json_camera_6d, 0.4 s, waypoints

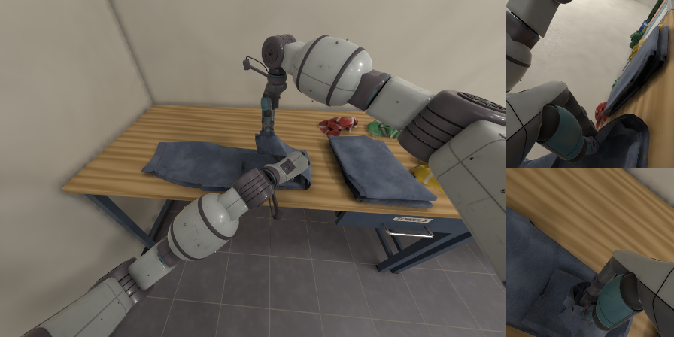R 55 -146 650, -5 99 13, 6 -12 99, 0, tips 21 46 154, 31 63 155, 6 62 155. L 155 -6 627, 25 -1 97, -75 63 20, 0, tips 20 -45 154, 29 -63 155, 4 -60 154. Base. Head 5 45. Camera 1325, 0 -71 -71
{"right": {"position": [0.055, -0.146, 0.650], "rotation": [-0.997, -0.058, 0.057, 0.064, -0.122, 0.990], "gripper": 0.000, "thumb": [0.021, 0.046, 0.154], "index": [0.031, 0.063, 0.155], "middle": [0.006, 0.062, 0.155]}, "left": {"position": [0.155, -0.006, 0.627], "rotation": [0.615, 0.775, -0.144, -0.749, 0.632, 0.199], "gripper": 0.000, "thumb": [0.020, -0.045, 0.154], "index": [0.029, -0.063, 0.155], "middle": [0.004, -0.060, 0.154]}, "base": [0.000, 0.000, 0.000], "head": [0.087, 0.785]}

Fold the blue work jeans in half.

{"right": {"position": [0.038, -0.126, 0.670], "rotation": [-0.997, -0.059, 0.055, 0.068, -0.256, 0.964], "gripper": 0.000, "thumb": [0.025, 0.077, 0.141], "index": [0.029, 0.043, 0.146], "middle": [0.007, 0.051, 0.149]}, "left": {"position": [0.141, 0.007, 0.621], "rotation": [0.732, 0.662, -0.163, -0.643, 0.749, 0.157], "gripper": 0.000, "thumb": [0.025, -0.077, 0.140], "index": [0.029, -0.041, 0.145], "middle": [0.006, -0.051, 0.149]}, "base": [0.000, 0.000, 0.000], "head": [0.088, 0.785]}
